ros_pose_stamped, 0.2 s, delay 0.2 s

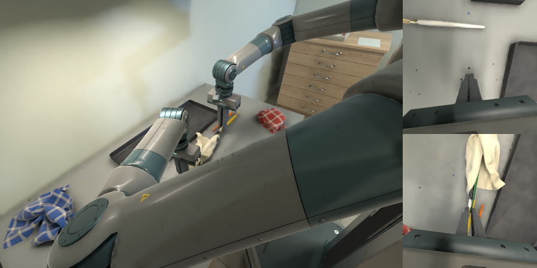R 547 -36 814, 1 0 -100, 100 8 1, 9. L 518 262 797, 0 0 -100, 98 21 0, 3. Base. Camera 194 531 1378, 48 -56 -67, -79 -61 -5
right_pose: {position: {x: 0.5470, y: -0.0360, z: 0.8143}, orientation: {x: 0.679, y: 0.734, z: 0.001, w: 0.003}}
right_gripper: {position: 0.0086}
left_pose: {position: {x: 0.5180, y: 0.2616, z: 0.7965}, orientation: {x: -0.629, y: -0.777, z: -0.001, w: 0.000}}
left_gripper: {position: 0.0026}
base: {forward: 0.0000, left: 0.0000, turn_left: 0.000}

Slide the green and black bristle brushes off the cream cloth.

right_pose: {position: {x: 0.5428, y: -0.0465, z: 0.8148}, orientation: {x: 0.686, y: 0.728, z: 0.000, w: 0.003}}
right_gripper: {position: 0.0000}
left_pose: {position: {x: 0.5179, y: 0.2617, z: 0.7965}, orientation: {x: -0.629, y: -0.777, z: -0.002, w: 0.000}}
left_gripper: {position: 0.0003}
base: {forward: 0.0000, left: -0.0002, turn_left: -0.001}
